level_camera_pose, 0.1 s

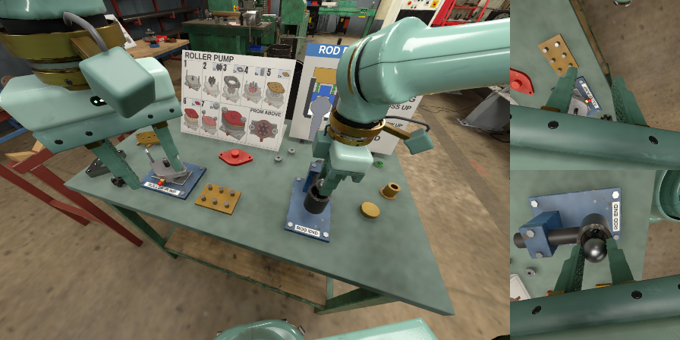R 144 274 217, 0 100 0, -18 0 -98, 29. L -137 169 157, 0 100 0, -82 0 -57, 44. Base. Camera 424, 0 73 68, 100 0 0
R536568304500600500482500402029 L466542289500600500418500443044 B500500500

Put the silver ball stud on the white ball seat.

R536570305500600501482500402016
